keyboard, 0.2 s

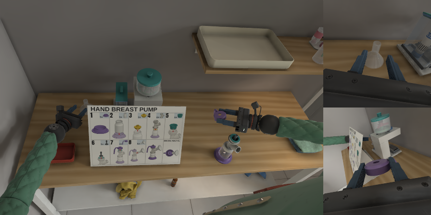R 367 780 622, -92 22 31, 33 4 94, 54. L -301 938 721, 26 29 92, 96 0 -28, 46. Base. Camera 1014, 10 77 63, 99 -12 0

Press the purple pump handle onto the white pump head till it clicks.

R> d23 r2 s18 i2 q2 j5 x10
